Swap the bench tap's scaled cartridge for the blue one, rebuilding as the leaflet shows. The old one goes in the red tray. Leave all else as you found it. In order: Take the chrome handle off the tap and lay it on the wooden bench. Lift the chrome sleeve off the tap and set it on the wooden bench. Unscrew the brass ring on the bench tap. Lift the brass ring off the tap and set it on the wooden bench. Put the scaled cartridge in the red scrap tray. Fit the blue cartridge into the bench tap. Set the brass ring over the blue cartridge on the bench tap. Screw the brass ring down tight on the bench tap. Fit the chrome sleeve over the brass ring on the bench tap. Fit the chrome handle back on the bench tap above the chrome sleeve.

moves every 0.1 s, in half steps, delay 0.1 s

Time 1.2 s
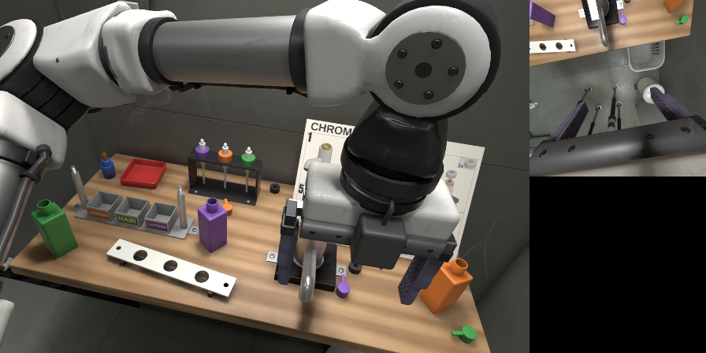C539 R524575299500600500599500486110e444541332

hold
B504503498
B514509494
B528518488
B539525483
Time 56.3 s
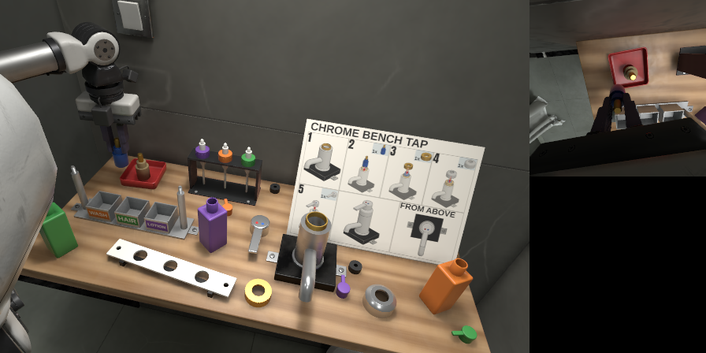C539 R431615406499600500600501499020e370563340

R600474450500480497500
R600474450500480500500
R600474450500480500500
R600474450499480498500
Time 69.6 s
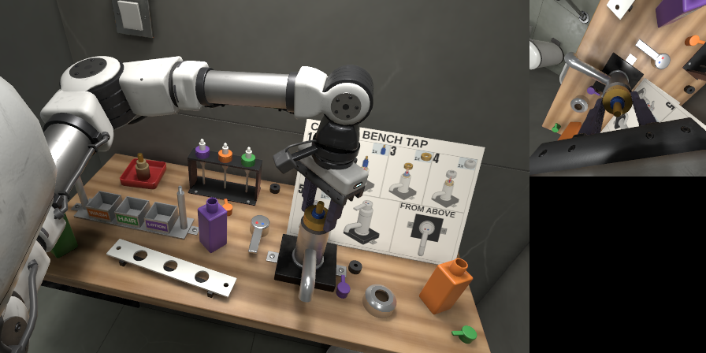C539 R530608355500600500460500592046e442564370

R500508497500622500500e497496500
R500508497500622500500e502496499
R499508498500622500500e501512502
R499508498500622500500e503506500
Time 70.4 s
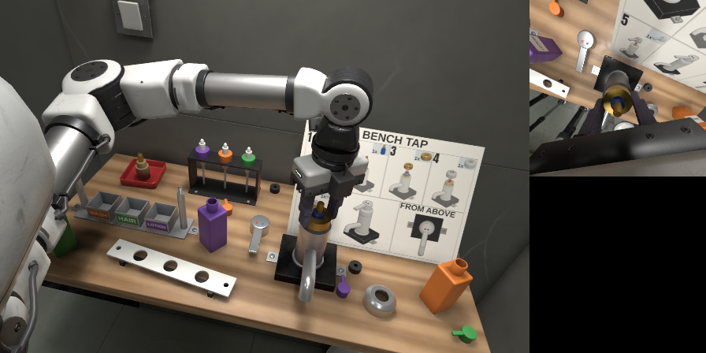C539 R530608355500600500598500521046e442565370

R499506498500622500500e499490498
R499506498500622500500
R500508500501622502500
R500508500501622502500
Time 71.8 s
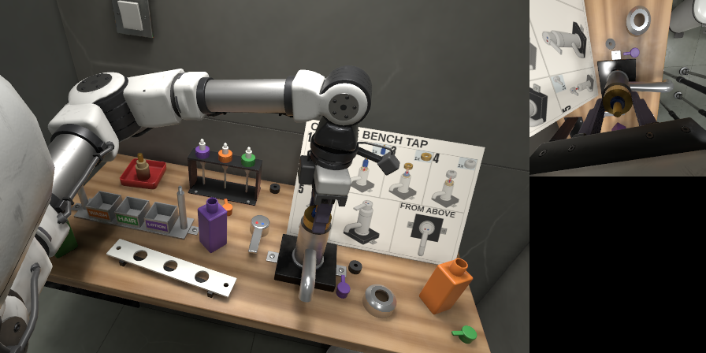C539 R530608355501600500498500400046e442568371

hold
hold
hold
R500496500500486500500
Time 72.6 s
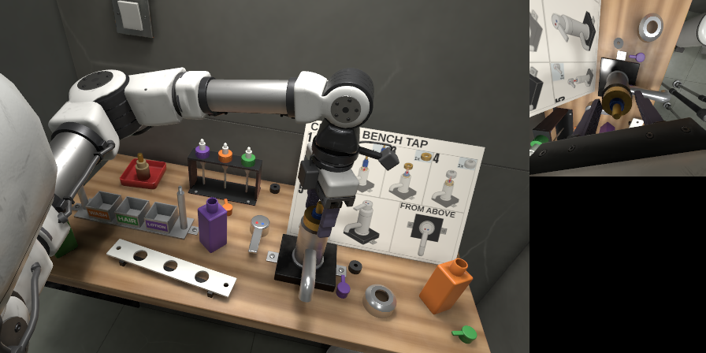C539 R530609355500600500537500407058e442566370

R500500500500382500500
R500500500502380499500
R500500500502380499500
R500500500500380500500
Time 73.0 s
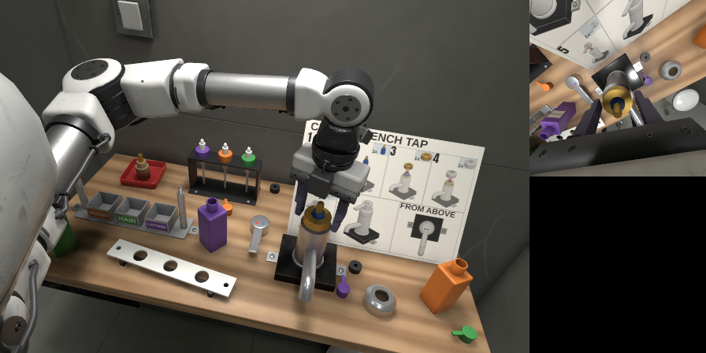C539 R530609355500600500595500469058e442561370

R501500502500380500500
R500500500500380500500
R500500500502382499500
R500500500502382499500
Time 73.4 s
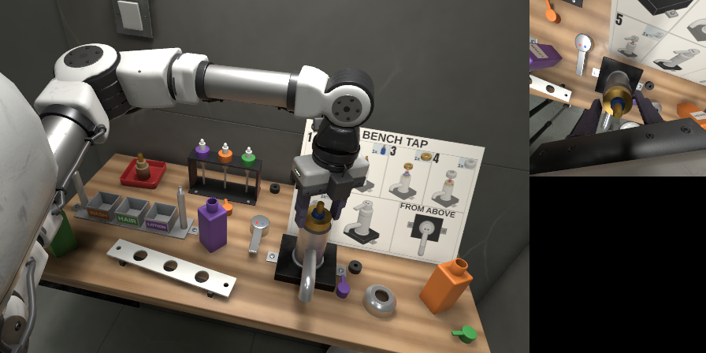C539 R530609355499600500584500554058e441555368

R500500500499380498500
R500498500499380498500
R500500500500380500500
R500500500500380500500e502496499
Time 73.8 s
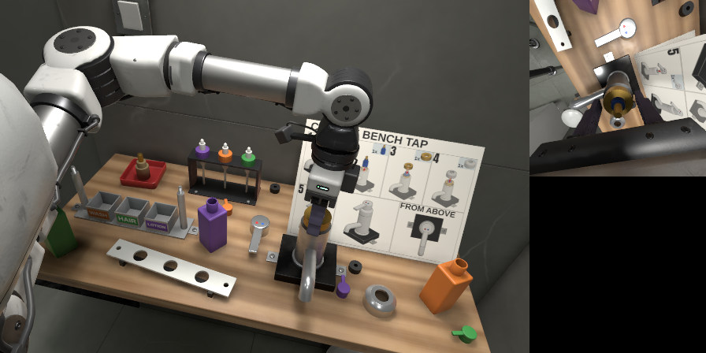C539 R530608355500600500512500599058e440549366

R500500500500380500500e500508503
R500502500500382500500e501506502
R500500500503382500500e500502500
R500500500502380499500
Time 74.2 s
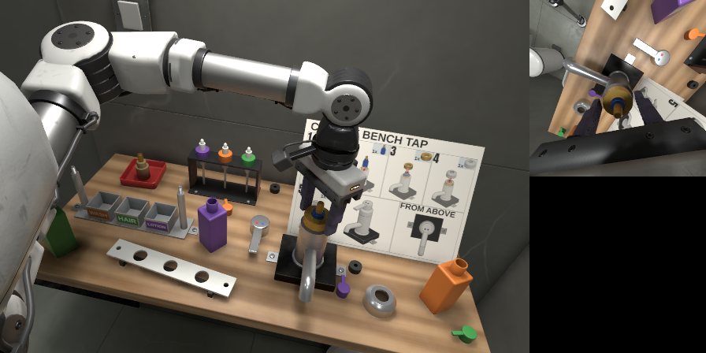C539 R530609355500600500431500572058e440550367

R500500500500380500500e498502501
R500498500500380500500e501502502
R500500500500380500500e500500500
R500500500500380500500e500502500
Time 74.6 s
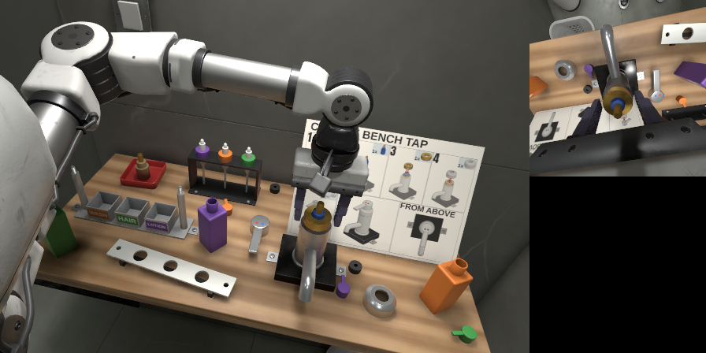C539 R530608355500600500400500492058e440549366

R500500500500380500500
R500500500500392500500
R500500500500410500500e500478493
R500500500500440500460
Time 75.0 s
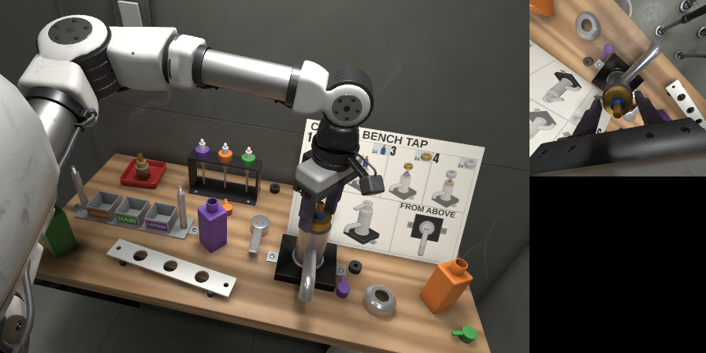C539 R530608355500600500439500421058e440546365

R500500500500472500460
R500500500500494500460
R500500500500500500500
hold
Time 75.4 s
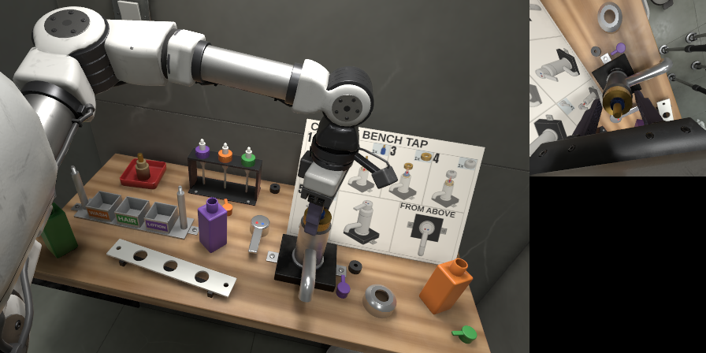C539 R530609355500600500455500411058e440545365

hold
hold
hold
R500500500500500500460
R500500500500500500490
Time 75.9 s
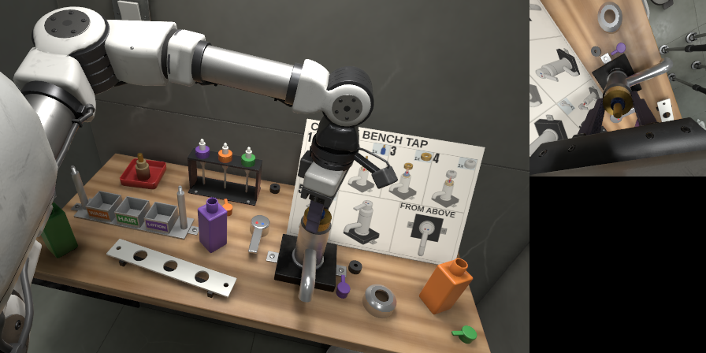C539 R530609355500600500455500411046e440545365

R500500500500516500490
R500500500500546500490
R500500500500576500500
R499500498500600500500
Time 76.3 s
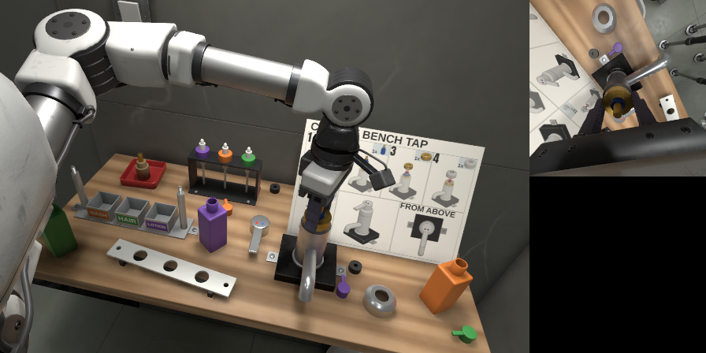C539 R530609355500600500436500423046e440547366

R499500498500616500500
R500500500500620500500e504538512
R500500500500622500500
R500500500500622500500
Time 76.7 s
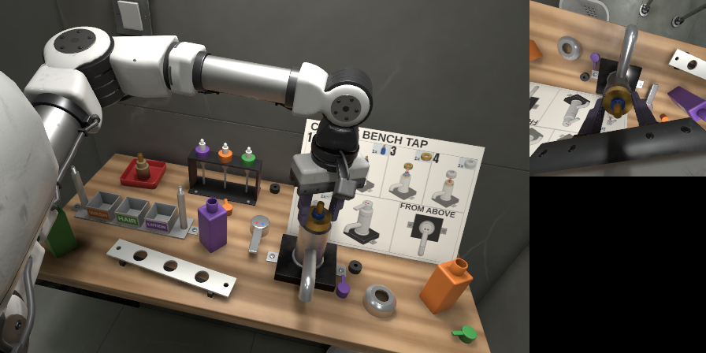C539 R530609355500600500400500496046e440555368

R500502500498620501500
R499502498498620501500
R499502498500622500500
R499502498500622500500e506530505
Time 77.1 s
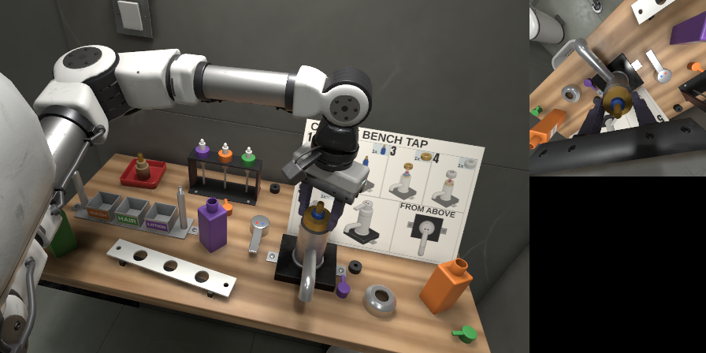C539 R530609355500600500435500576046e441560370

R499502498501620502500
R500502497501620502500
R500502497501622502500
R499502498501622502500e502492499
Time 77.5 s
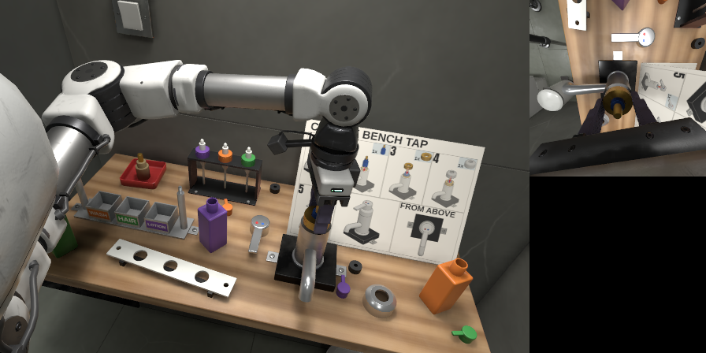C539 R530609355500600500518500598046e442565370

R499502498501622502500
R499502498501622502500
R500502497500622500500e506510501
R500502497500622500500e500486497
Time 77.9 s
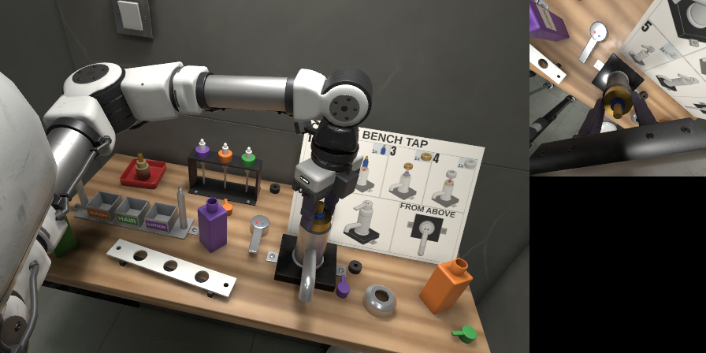C539 R530609355500600500588500547046e442565370

R500502497500620500500
R499502498500620500500
R499502498500622500500e506508501
R500502497500622500500e499488498
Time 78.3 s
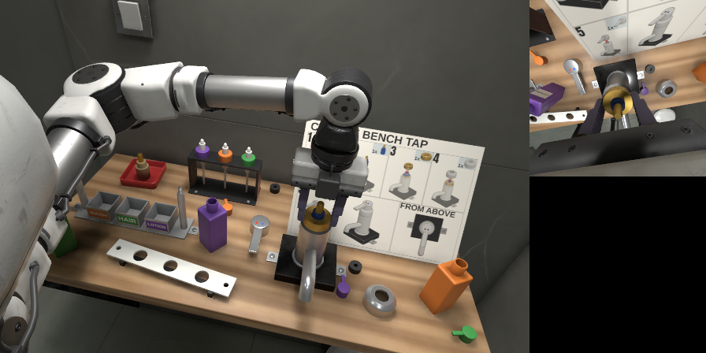C539 R530609355500600500592500461046e442565370

R500502497500622500500
R499502498500622500500
R499502498500610500500
R499502498500592500500
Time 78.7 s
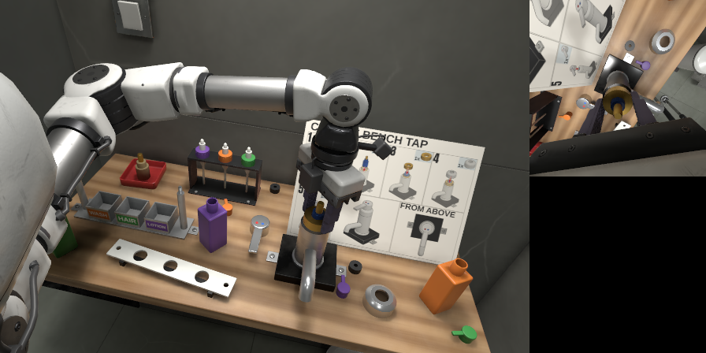C539 R530609355500600500527500404046e442566371

R499502498501562502500
R499502498501528502500
hold
hold
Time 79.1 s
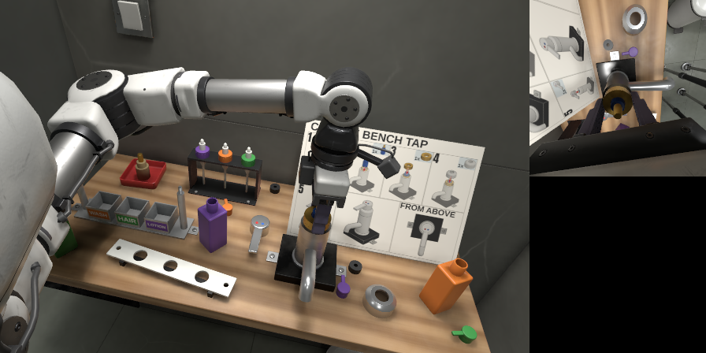C539 R530609355500600500490500400046e442567371

R499502498500500500512
hold
hold
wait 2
R500500500
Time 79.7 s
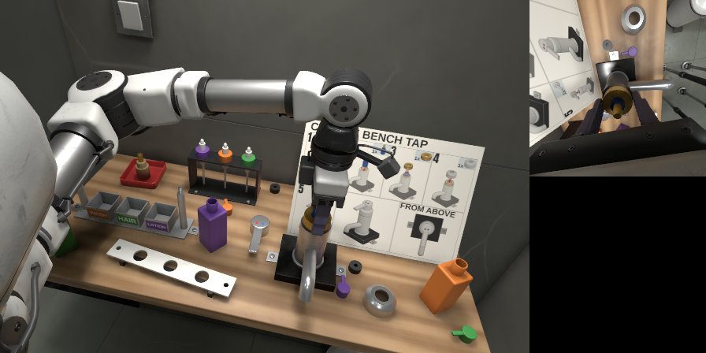C539 R530609355500600500490500401058e442568371

R500500500501494502500
R500500500501470502500
R500500500500440500500
R500500500500410500500
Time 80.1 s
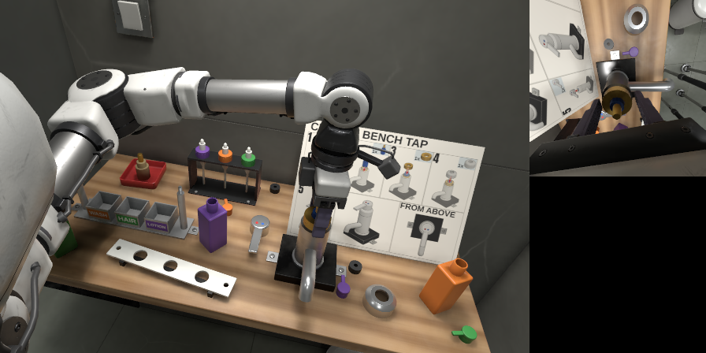C539 R530609355500600500505500400058e442566371

R500500500500390500500
R500498500500382500500
R500498500502380499500
R500500500502380499500
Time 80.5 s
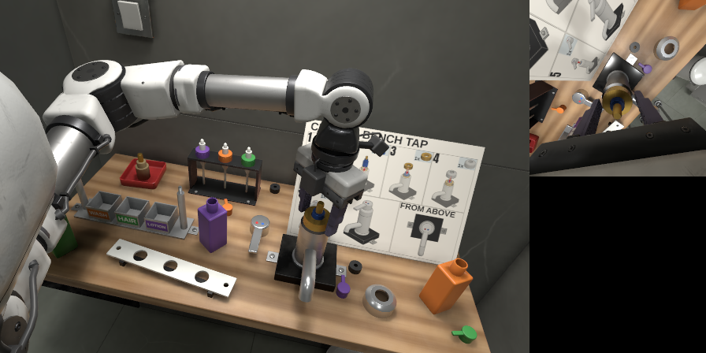C539 R530609355500600500575500434058e442562370

R500500500500380500500
R500500500499380498500
R500500500500380500500
R500500500500380500500
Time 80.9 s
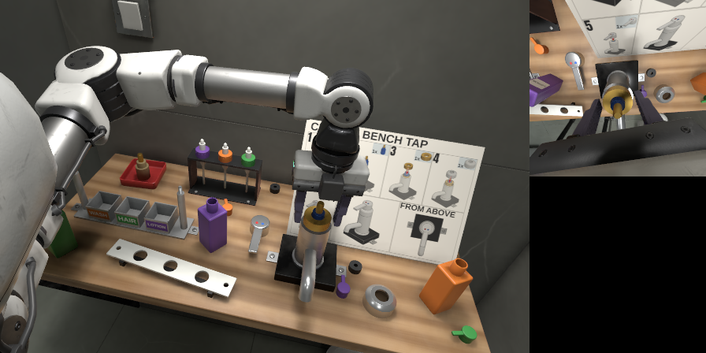C539 R530609355500600500599500517058e441556369

R500500500502380499500
R501500502502380499500
R500500500500380500500
R500500500500380500500e499494498
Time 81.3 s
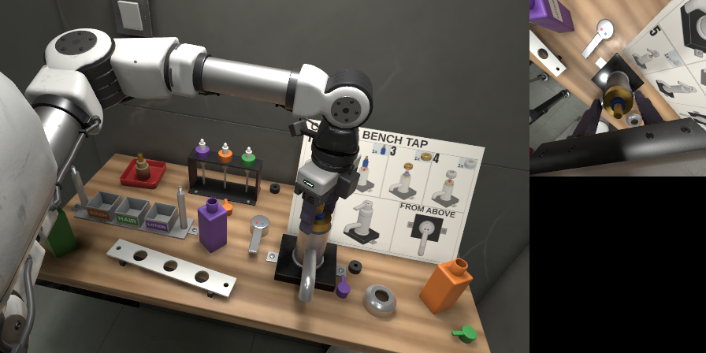C539 R530609355500600500549500587058e441550367

R500500500500380500500
R500500500502380499500e497500500
R500498500502380499500e498506501
R500500500500380500500
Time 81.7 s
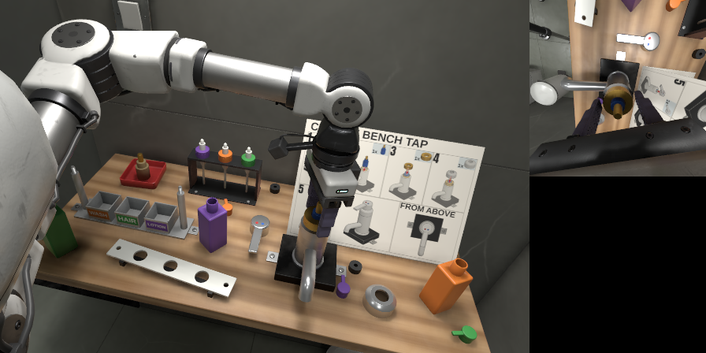C539 R530609355500600500463500593058e440550367

R500500500500380500500e498502501
R500500500500380500500e498502501
R500500500500380500500e499496498
R500500500502380499500e500500500
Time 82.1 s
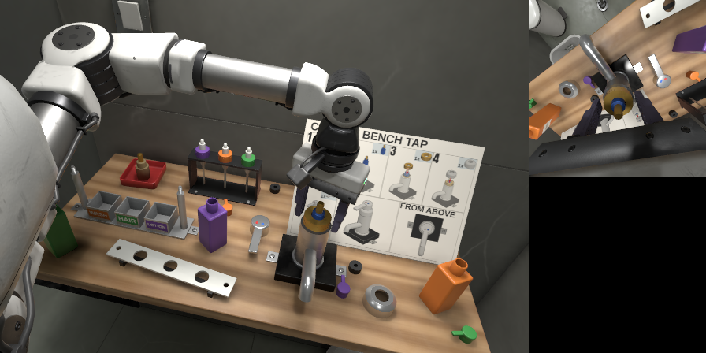C539 R530609355500600500405500530058e440549366

R500500500502380499500
R500500500500380500500e500508503
R500500500500384500500
R500502500500400500500e500492497
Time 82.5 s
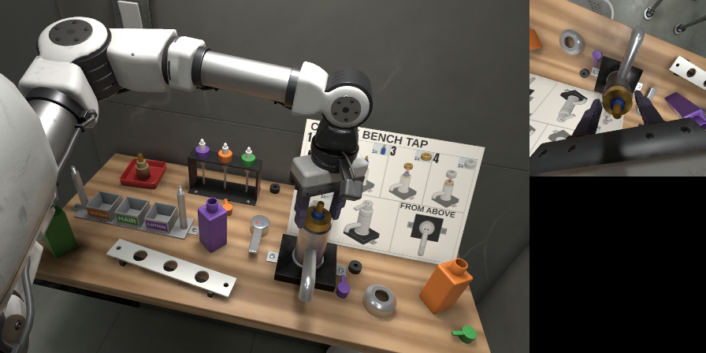C539 R530609355500600500417500445058e440549367

R500498500500422500460
R502500499500456500460
R500500500500484500460
hold
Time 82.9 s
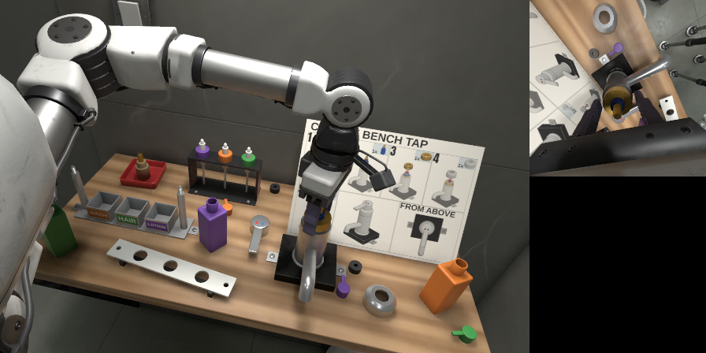C539 R530609355500600500451500413057e440547366

R500500500500500500460
R499500498500502500490
R500500500500506500490
R499500498500528500490
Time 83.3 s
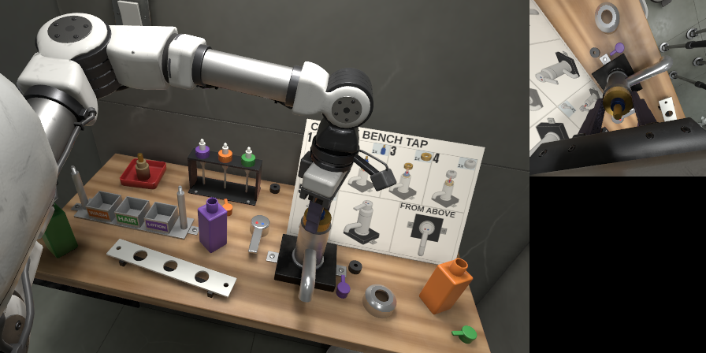C539 R530609355500600500451500413046e440547366

R499500498500558500500
R499500498500586500500
R500500500500606500500
R500500500498614501500e501536512
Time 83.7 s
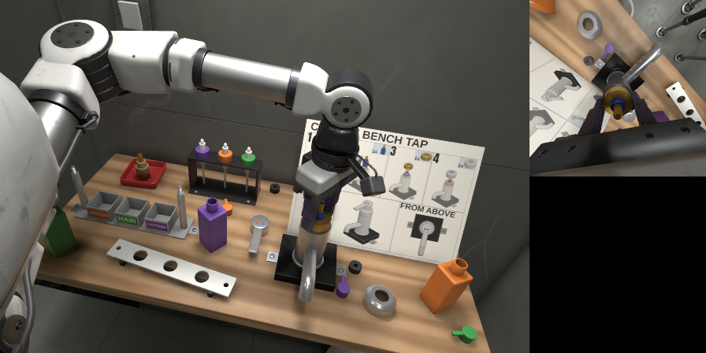C539 R530609355500600500416500446046e440551367

R500500500498616501500
R500500500498616501500
R500500500500616503500
R500500500500616503500
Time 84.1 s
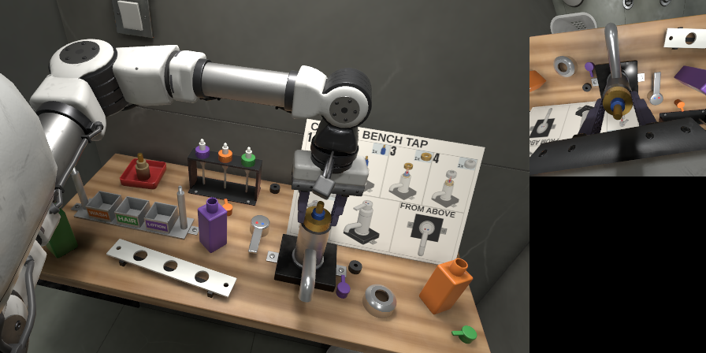C539 R530609355501600500404501528046e441558369

R500500500501616502500e505530506
R500500500501616502500
R500500500501616502500
R502500499501614502500
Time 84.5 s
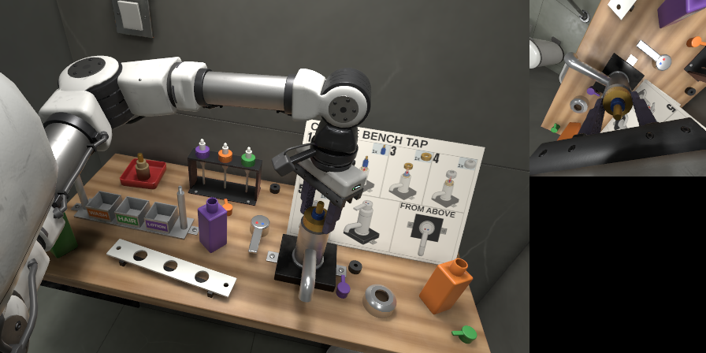C539 R530609355501600500459501591046e441564370

R502500499501614502500
R502500499501616502500e502492499
R502500499501616502500
R502500499501616502500
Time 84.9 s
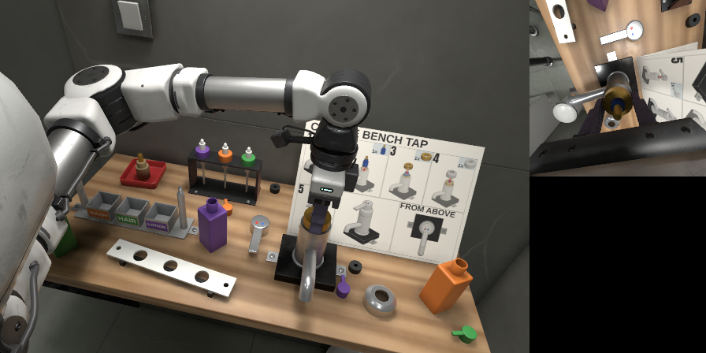C539 R530609355500600499541500591046e442564370

R500500497500616500500
R500500497500616500500e499490498
R500500497500616500500e498480497
R500500497500616500500
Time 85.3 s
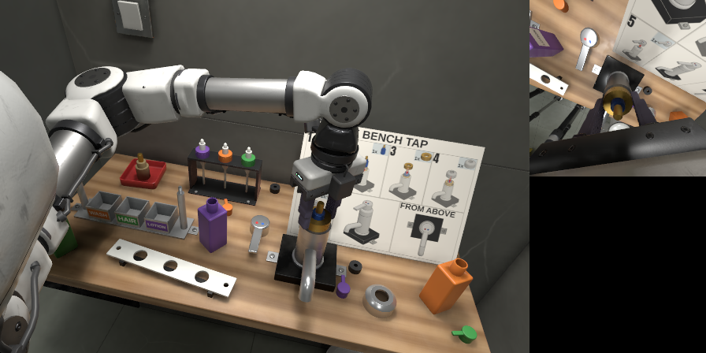C539 R530609355500600500596500529046e442564370

R500500497500616500500
R500500497500616500500e503504500
R500500497500618500500e499488498
R500500497500622500500
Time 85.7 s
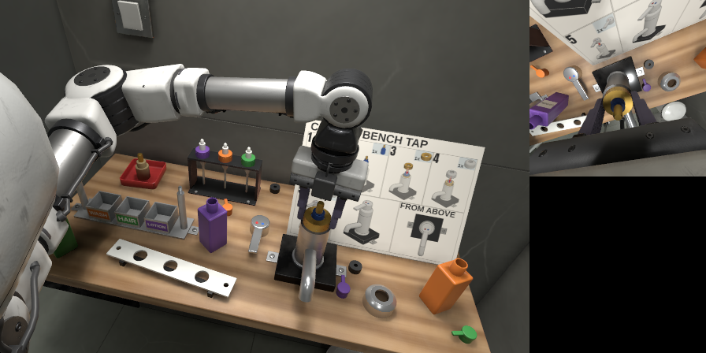C539 R530609355500600500586500449046e442564370

R499500498500622500500
R499500498498604501490
R500500497498574501490
R500500497500546500490
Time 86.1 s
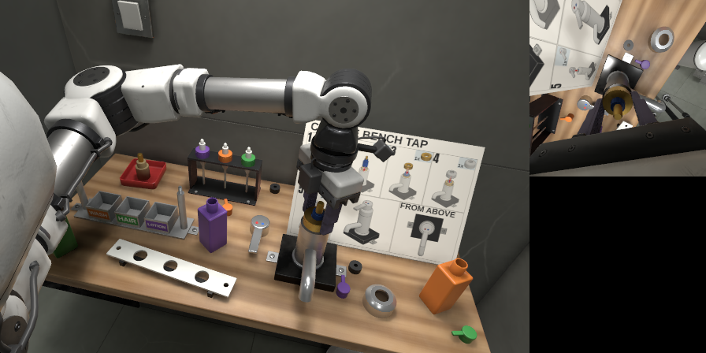C539 R530609355500600500533500405048e442566371

hold
R502500499500512500500
hold
hold
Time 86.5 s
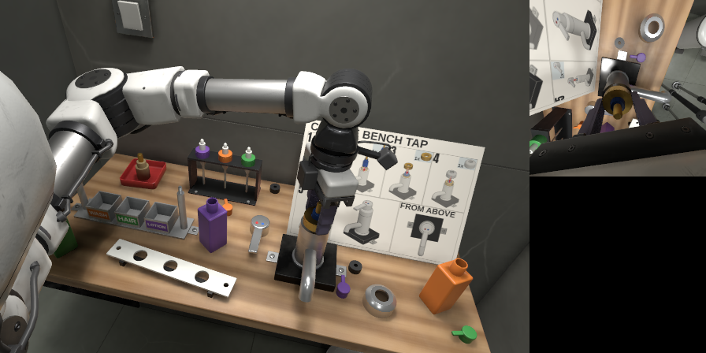C539 R530609355500600500520500402046e442567371

hold
R502500499500520500500
R502500499500534500500
R502500499500538500500
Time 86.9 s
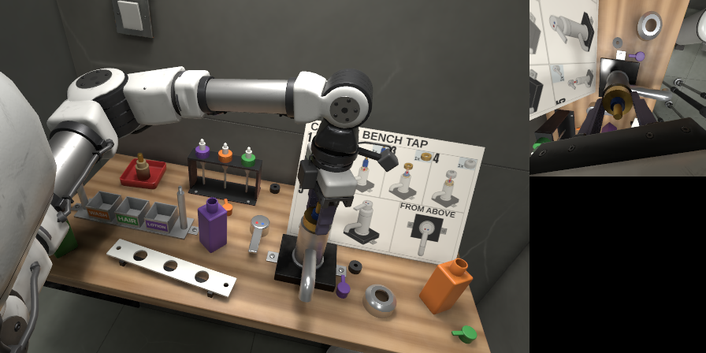C539 R530609355500600500512500401047e443567371

R499500498500540500500
R499500498500532500500
hold
hold
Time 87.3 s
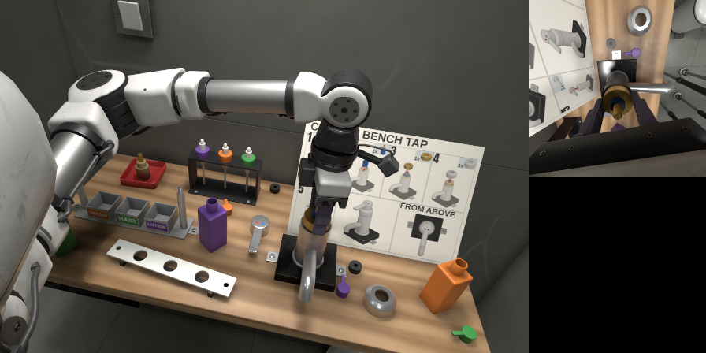C539 R530609355500600500499500400047e443567371

R502500499500510500515
hold
hold
R502498499
hold
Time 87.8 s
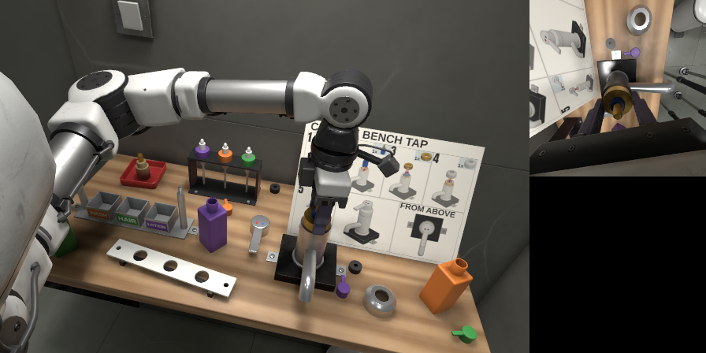C539 R530609355500600500496500400061e443567371

hold
hold
R498500501500502500500
hold
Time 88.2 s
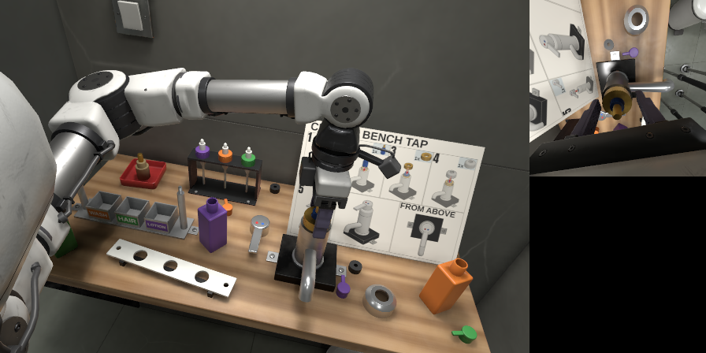C539 R530609355500600500494500400062e443568371

R500490500
R502476499
R506458495500498500500
R514450492500496500511
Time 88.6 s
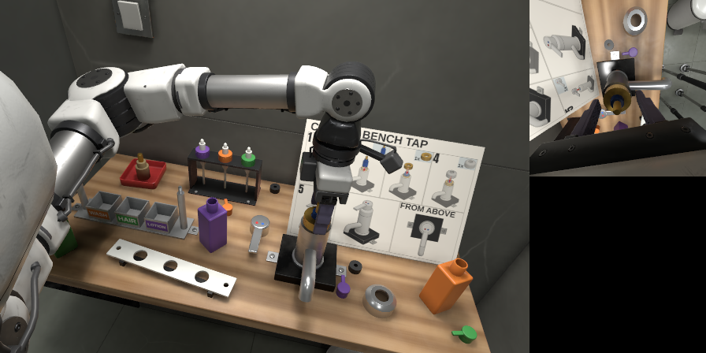C539 R531604354500600500494500400062e444565370

R527462482500490500500
R542482473500484500500
R556516465500480500500
R564546459500476500500
